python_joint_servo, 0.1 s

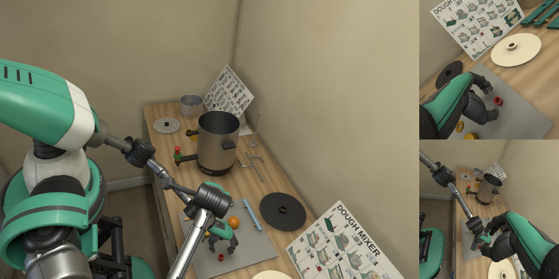R joints 93 76 -68 122 116 -73 -5, 369 -176 394, -15 10 -98, 56 83 0, 31, tips 15 24 124, 23 69 126, 6 70 126, -10 40 66, -21 39 59. L joints 49 8 -75 81 20 -61 61, 475 -135 57, -4 -15 -99, -96 28 0, 44, tips 15 -17 124, 23 -76 126, 7 -76 125, -10 -40 66, -22 -39 59. Torso joints 323. Base. Camera 215 -615 1034, 27 72 -64, 95 -30 6
right.servo_j([1.619, 1.334, -1.194, 2.129, 2.018, -1.265, -0.086])
right.gripper.move(0.031)
right.move_thumb(0.015, 0.024, 0.124)
right.move_index(0.023, 0.069, 0.126)
right.move_middle(0.006, 0.070, 0.126)
right.move_ring(-0.010, 0.040, 0.066)
right.move_little(-0.021, 0.039, 0.059)
left.servo_j([0.862, 0.137, -1.305, 1.420, 0.347, -1.072, 1.073])
left.gripper.move(0.044)
left.move_thumb(0.015, -0.017, 0.124)
left.move_index(0.023, -0.076, 0.126)
left.move_middle(0.007, -0.076, 0.125)
left.move_ring(-0.010, -0.040, 0.066)
left.move_little(-0.022, -0.039, 0.059)
torso.move(0.323)
base.move(0.000, 0.000, 0.000)

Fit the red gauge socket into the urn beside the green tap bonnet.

right.gripper.move(0.030)
right.move_ring(-0.010, 0.041, 0.066)
left.servo_j([0.854, 0.132, -1.306, 1.405, 0.343, -1.053, 1.075])
left.gripper.move(0.037)
left.move_thumb(0.015, -0.022, 0.124)
left.move_index(0.023, -0.070, 0.126)
left.move_middle(0.007, -0.071, 0.125)
left.move_ring(-0.010, -0.040, 0.065)
left.move_little(-0.021, -0.039, 0.059)
